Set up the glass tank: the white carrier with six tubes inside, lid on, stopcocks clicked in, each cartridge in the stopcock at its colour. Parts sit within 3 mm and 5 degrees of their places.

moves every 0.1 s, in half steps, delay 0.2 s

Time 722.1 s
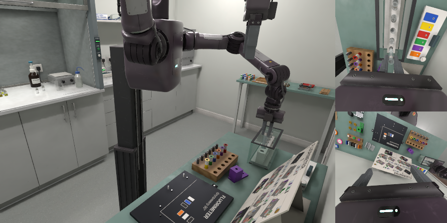C522 R551516387500600500529500596110e475452381 L618617465500600500579500439015e585516524

L499516502
L498522503
L498524503
L496532502
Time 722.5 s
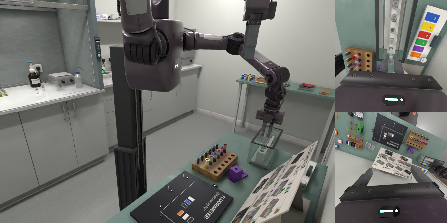C522 R551516387500600500529500596110e475452381 L619620465500600500580500439015e585518523

L497544501
L499550502
L498546503
L498534503
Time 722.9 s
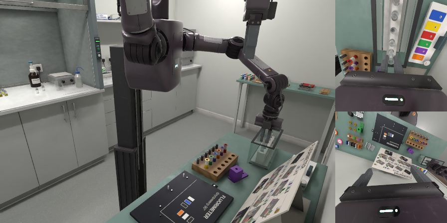C522 R551516387500600500529500596110e475452381 L618630465500600501580500439015e585523520

L498522503500500500515
hold
L497502501
L499498502
